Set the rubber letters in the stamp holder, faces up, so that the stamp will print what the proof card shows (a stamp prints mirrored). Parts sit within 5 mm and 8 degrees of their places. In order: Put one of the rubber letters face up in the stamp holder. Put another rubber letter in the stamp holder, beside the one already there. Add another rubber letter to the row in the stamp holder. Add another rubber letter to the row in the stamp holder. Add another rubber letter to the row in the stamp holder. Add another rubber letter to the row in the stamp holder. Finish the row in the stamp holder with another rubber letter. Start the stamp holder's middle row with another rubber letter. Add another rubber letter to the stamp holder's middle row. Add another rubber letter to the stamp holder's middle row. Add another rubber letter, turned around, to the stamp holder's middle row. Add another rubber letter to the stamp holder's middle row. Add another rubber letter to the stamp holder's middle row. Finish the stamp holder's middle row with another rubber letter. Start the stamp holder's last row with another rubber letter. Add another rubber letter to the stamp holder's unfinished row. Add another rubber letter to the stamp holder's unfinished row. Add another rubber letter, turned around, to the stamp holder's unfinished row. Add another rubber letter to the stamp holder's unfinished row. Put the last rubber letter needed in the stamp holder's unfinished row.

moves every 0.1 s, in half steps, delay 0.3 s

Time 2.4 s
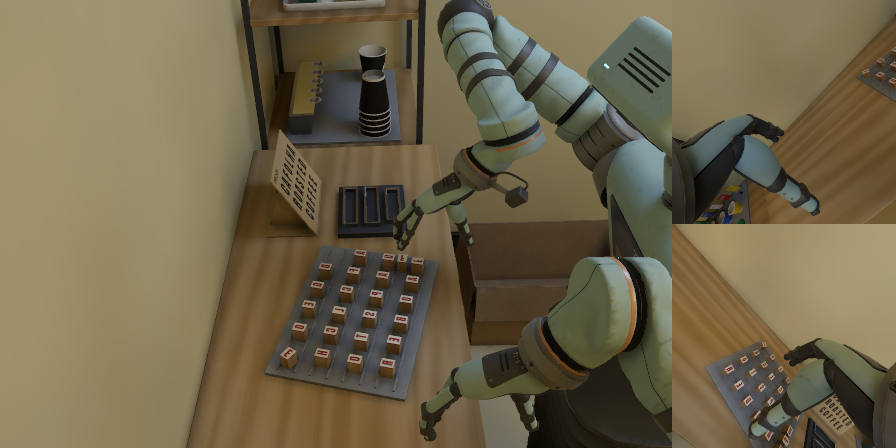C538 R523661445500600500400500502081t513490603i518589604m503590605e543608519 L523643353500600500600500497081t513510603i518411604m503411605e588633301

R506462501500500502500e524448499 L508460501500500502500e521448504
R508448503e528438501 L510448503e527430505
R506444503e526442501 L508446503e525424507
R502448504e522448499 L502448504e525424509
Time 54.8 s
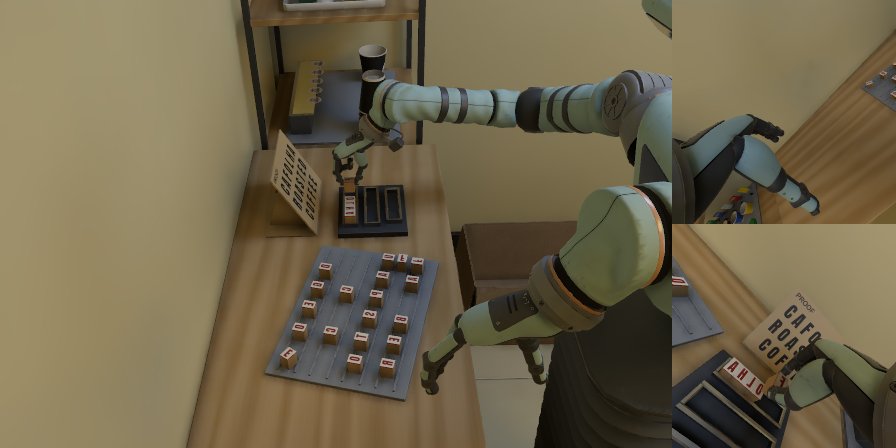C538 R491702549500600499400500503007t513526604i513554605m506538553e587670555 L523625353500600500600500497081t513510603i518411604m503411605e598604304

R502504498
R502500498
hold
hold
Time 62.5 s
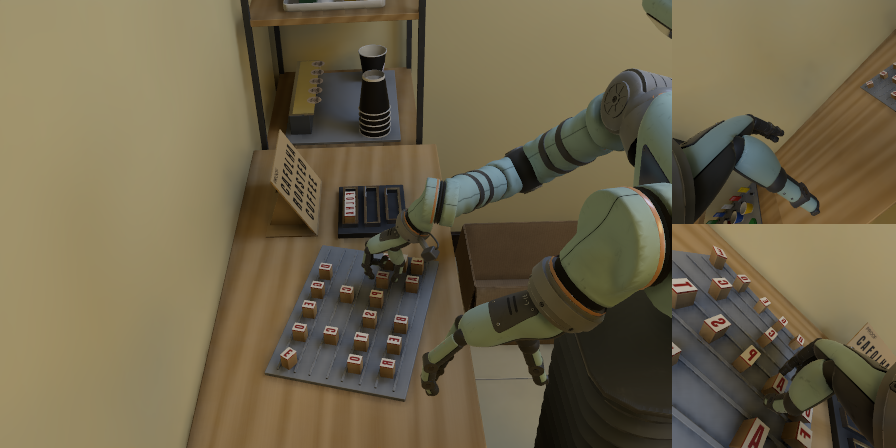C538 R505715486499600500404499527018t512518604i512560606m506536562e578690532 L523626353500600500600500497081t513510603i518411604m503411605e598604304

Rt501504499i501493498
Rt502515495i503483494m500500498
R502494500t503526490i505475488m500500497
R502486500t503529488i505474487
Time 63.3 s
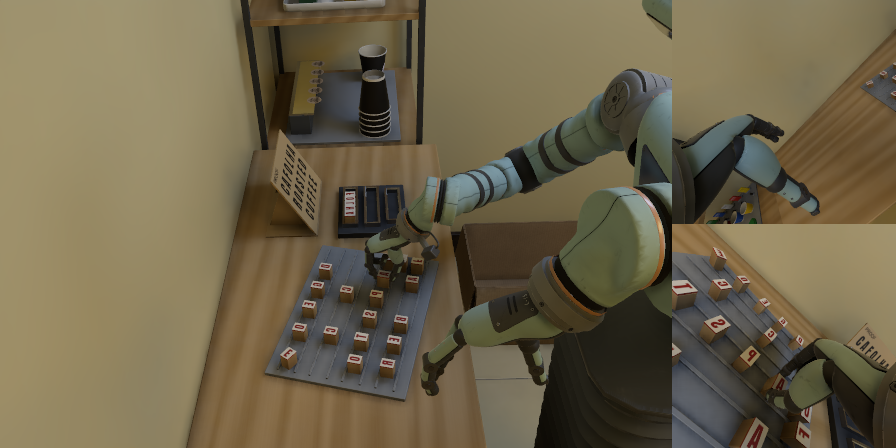C538 R505713486499600500404499527008t513523604i513551605m506537559e577690532 L523626353500600500600500497081t513510603i518411604m503411605e598604304

R494468533500498498500
R491482556500494498500m500500498
R485492578500490500500
R483496597500490502500
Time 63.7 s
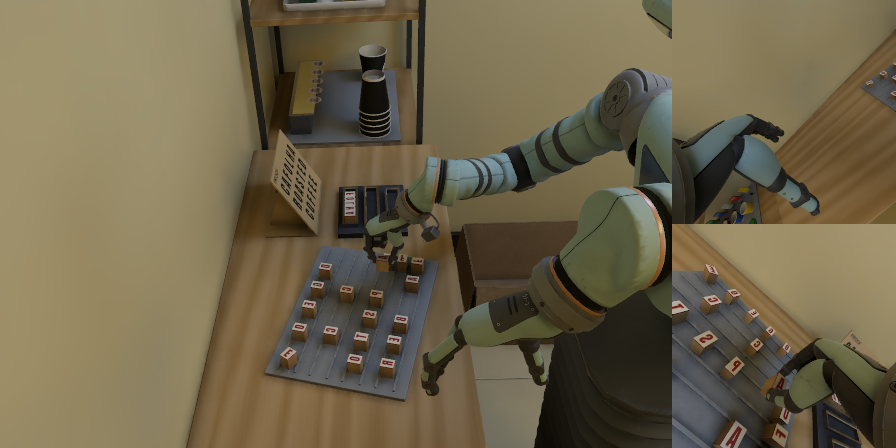C538 R505703488499600500404500527008t513524604i513552605m506537556e575688533 L523626353500600500600500497081t513510603i518411604m503411605e598604304

R480496605500490502500m500501498
R479498607500488500500
R479498607500488500500
R480498605502490502500
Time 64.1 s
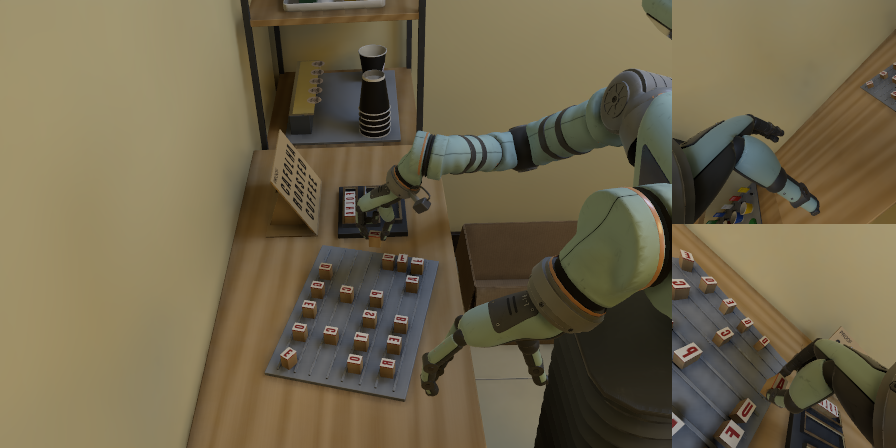C538 R501702506500600500402500520008t513524604i513552605m506537554e582681545 L523626353500600500600500497081t513510603i518411604m503411605e598604304

R480496605502490502500
R480496605500488502500
R481496597500490502500
R484498585502492500500
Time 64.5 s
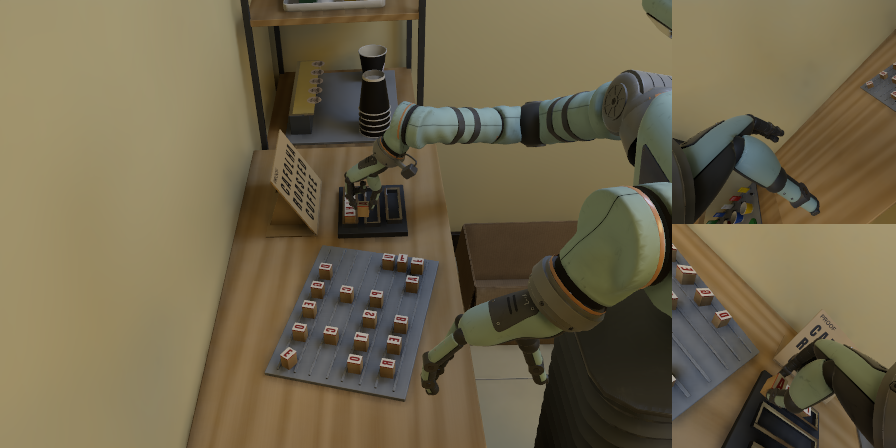C538 R496702530500600500401500511009t513524604i513552605m506538553e588673553 L523626353500600500600500497081t513510603i518411604m503411605e598604304

R487500562502492500500
R493504539
R498510518
R502512504
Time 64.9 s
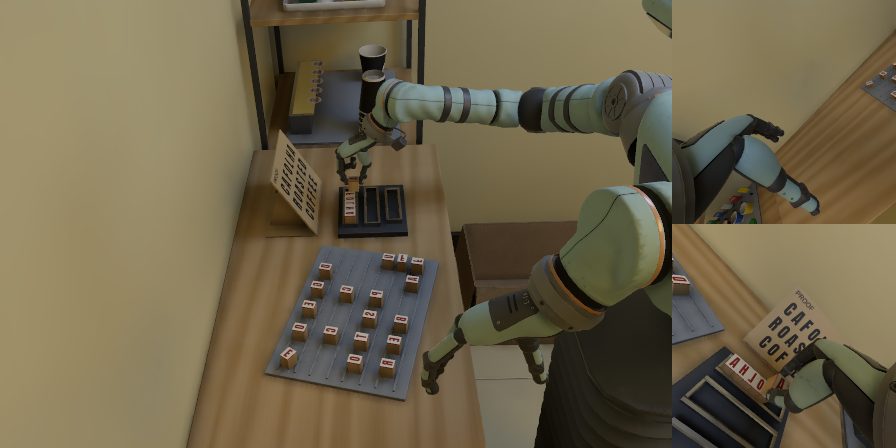C538 R492702551500600499400500504009t513524604i513552605m506538553e587669555 L523625354500600500600500497081t513510603i518411604m503411605e598604304

R502508500
R502504500
hold
hold
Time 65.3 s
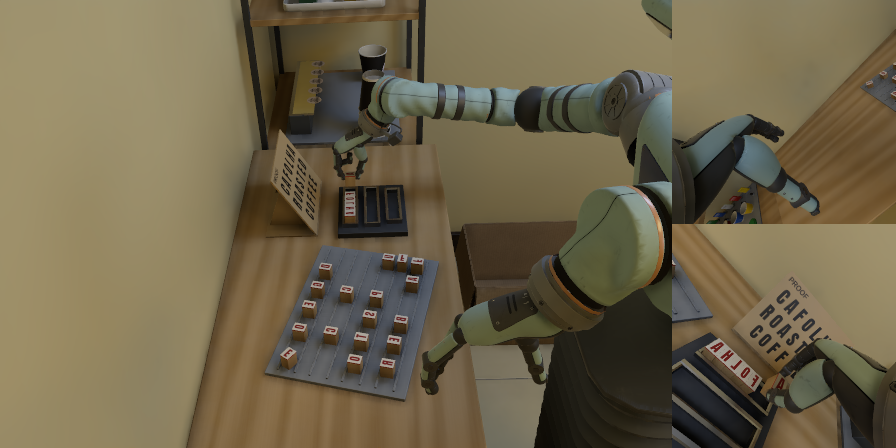C538 R491705555500600500400500502009t513524604i513552605m506538553e587670555 L523626353500600500600500497081t513510603i518411604m503411605e598604304

hold
hold
hold
R502496498
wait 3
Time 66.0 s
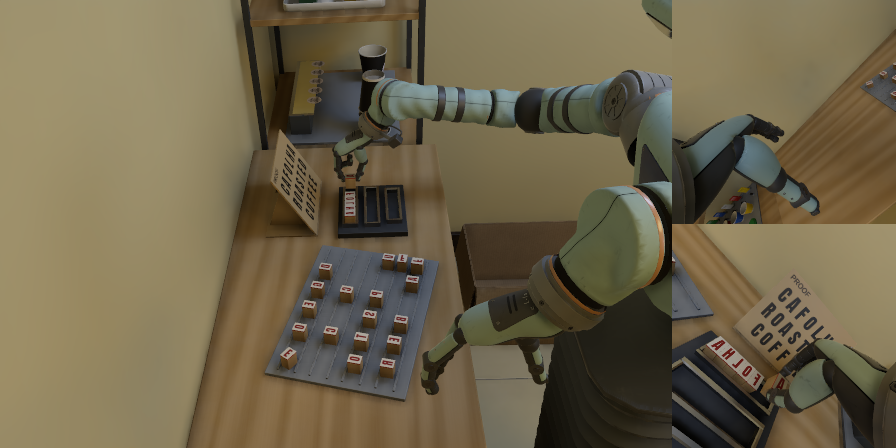C538 R491705554500600500400500502009t513524604i513552605m506538553e587670555 L523626353500600500600500497081t513510603i518411604m503411605e598604304

R500500500
R498504500
R500510498
R502514498
R502516498
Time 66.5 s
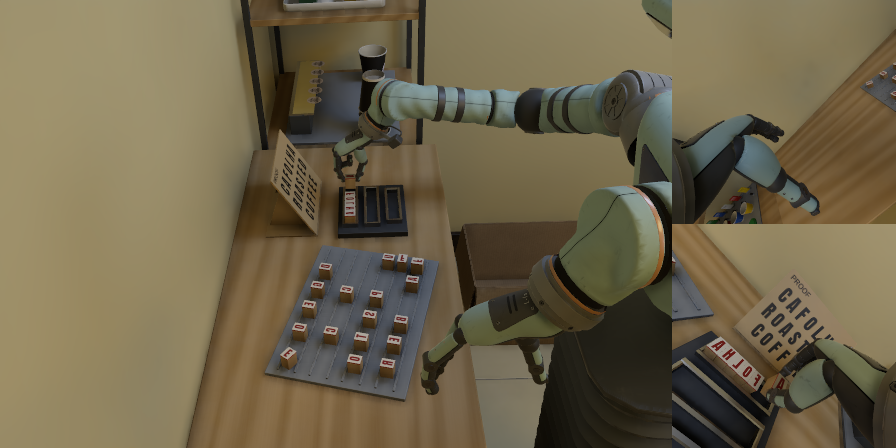C538 R491706554500600500400500503009t513524604i513552605m506538553e587671554 L523625353500600500600500497081t513510603i518411604m503411605e598604304

R502518496
R502518496
R502516498
R502516500
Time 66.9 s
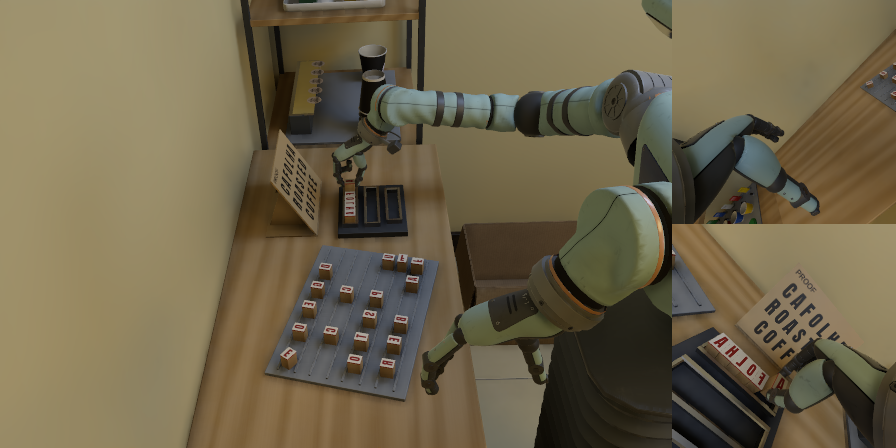C538 R491710554500600500400500502009t513524604i513552605m506538553e587673553 L523626353500600500600500497081t513510603i518411604m503411605e598604304

R502516500
R502512500
R502508500
hold
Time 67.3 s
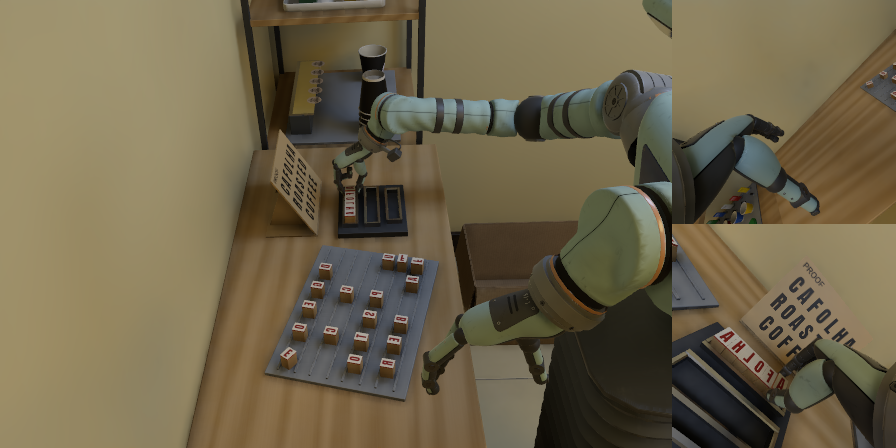C538 R491713554500600500400500502009t512524604i513552605m506538553e587674552 L523625353500600500600500497081t513510603i518411604m503411605e598604304

hold
R502504500t502515496i502485495
R502500500t501500500i500499500
R502498500t500499500i500501500
Rt500499500i500501500
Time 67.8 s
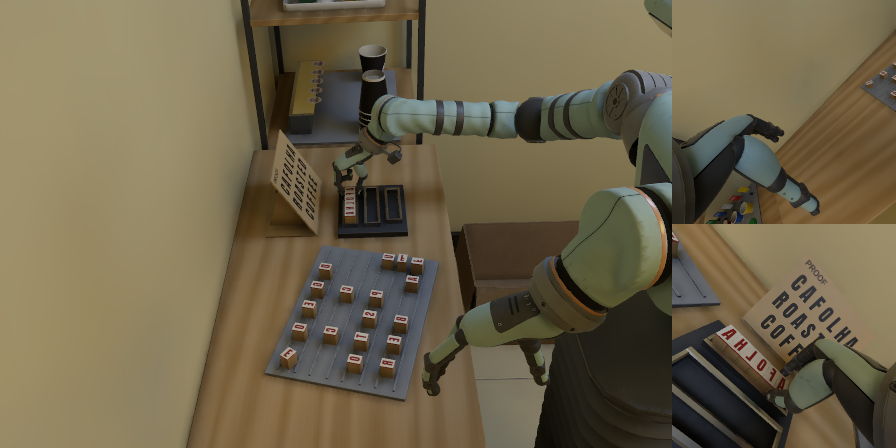C538 R491714554500600500400500502009t512524604i513552605m506538553e587674552 L523626353500600500600500497081t513510603i518411604m503411605e598604304

Rt500499500i500502500
R502494500t500498500i500502500
R502490500t500494500i500507500m500499503e498506496
R502484500t500495500m500500505e498502498
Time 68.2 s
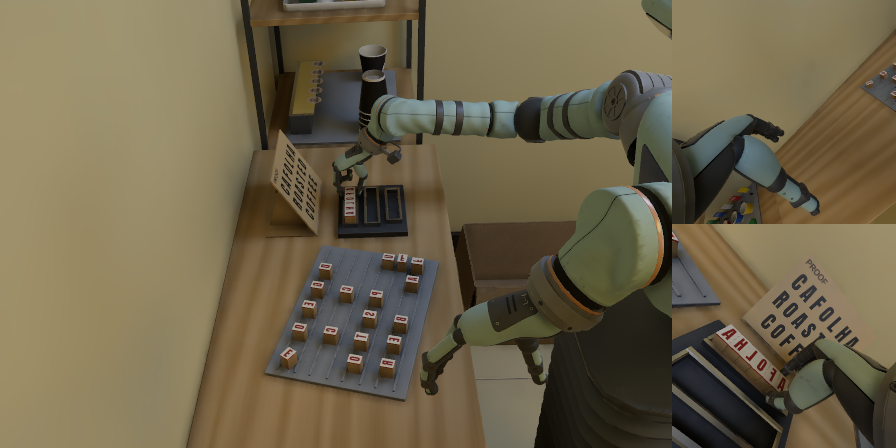C538 R491714554500600500400500502013t512521604i513554606m506538553e587674552 L523626353500600500600500497081t513510603i518411604m503411605e598604304

R502472498t501498500i500504499m499500505
R502456496t501501500m499500505
R502458484500502500500m500500504
R500464468500504500500m500499503
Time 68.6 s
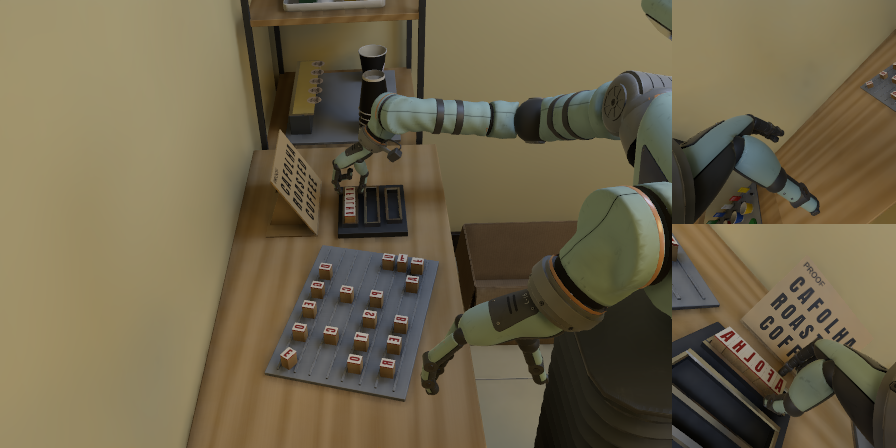C538 R491711554500600500400500502020t512517604i513561606m506537557e587674553 L523625353500600500600500497081t513510603i518411604m503411605e598604304

R499478444500506500500m500500502
R500490419500506500500
R500496401500508500500m500500501
R499498393500510500500
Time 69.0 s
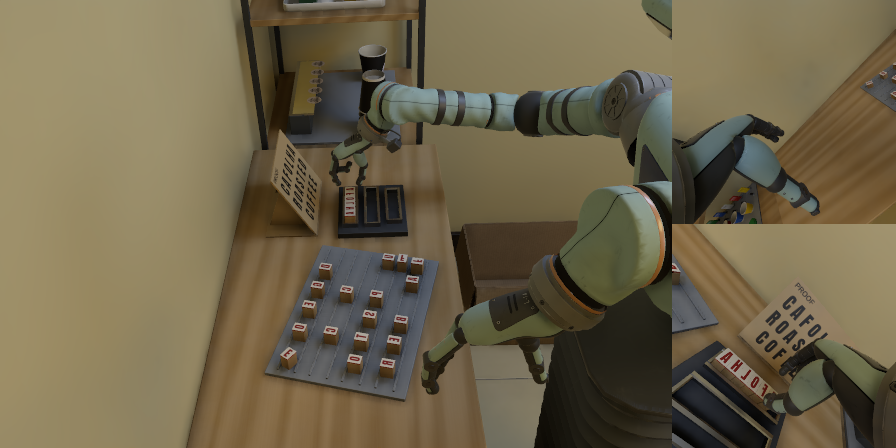C538 R491704546500600500400500505018t513518604i513561605m505537561e586672553 L523625353500600500600500497081t513510603i518411604m503411605e598604304

R499498391498510500500e465530460
R499496391498510500500e460532452
R499496391500510500500
R499498391500510500500
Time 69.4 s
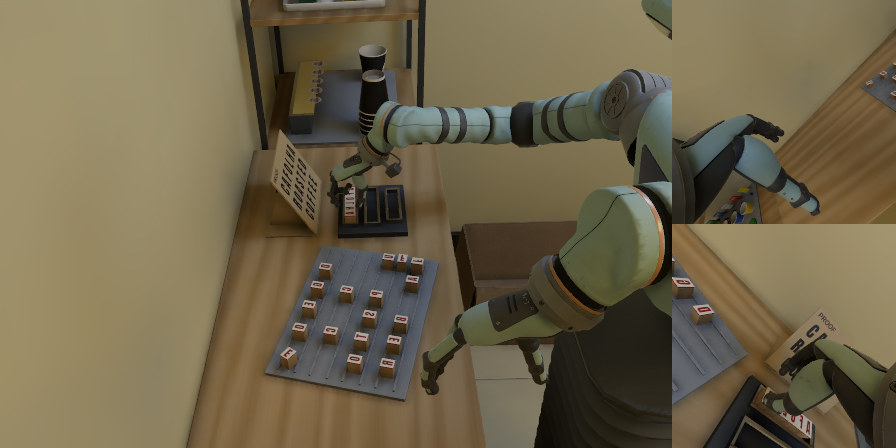C538 R490704523500600500401500513018t513518604i513561605m505536562e580677547 L523625353500600500600500497081t513510603i518411604m503411605e598604304

R499498389498508500500
R499496391498508500500
R500496401500510500500
R502498413500508500500
